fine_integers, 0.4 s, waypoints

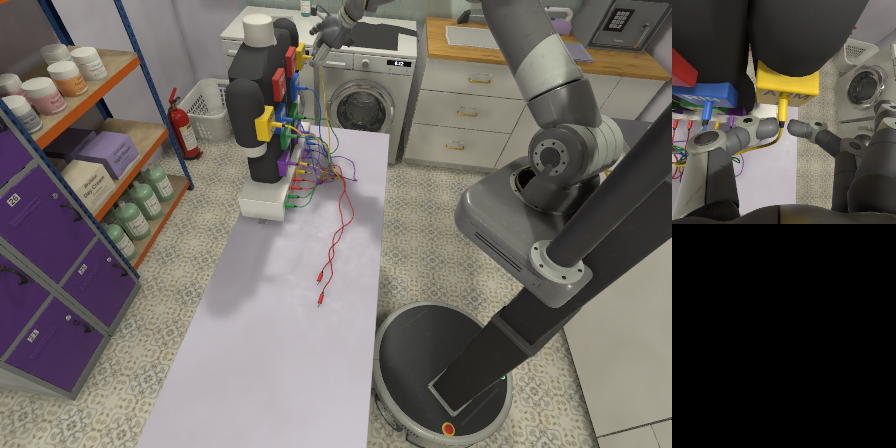R 905 52 360, 52 35 -78, 72 -68 17, 9, tips 0 -18 157, 30 118 162, 0 14 159, -30 117 164. Base. Camera -98 689 887, 51 -39 -76, -58 -81 3
90492,5206,36013,-25954,-12139,-10065,916,0,-1822,15748,3034,11765,16245,0,1424,15932,-3034,11692,16368,0,0,0

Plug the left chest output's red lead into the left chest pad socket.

90097,4997,36213,-26016,-12080,-10012,1362,0,-1947,15752,3034,12465,15646,0,1712,16091,-3034,12475,15671,0,0,2
